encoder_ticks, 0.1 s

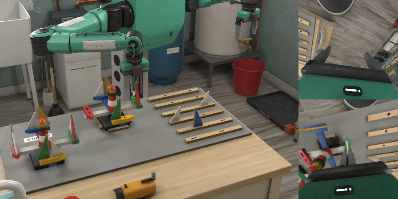R joints 85 79 -81 128 92 -94 63, 425 -374 988, 0 0 -100, 25 97 0, 3. L joints 106 58 -87 120 -75 100 -116, 470 261 1095, 0 1 -100, 0 100 1, 110. Torso joints 615. Base. Camera 1748 -1349 1833, -68 55 -48, 62 78 1
3019,2947,1126,3504,3096,979,2769,3,3250,2708,1055,3419,1198,3183,727,110,615,0,0,2048

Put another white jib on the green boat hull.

3015,2942,1124,3493,3092,982,2762,0,3250,2709,1055,3419,1198,3183,727,110,615,0,0,2048
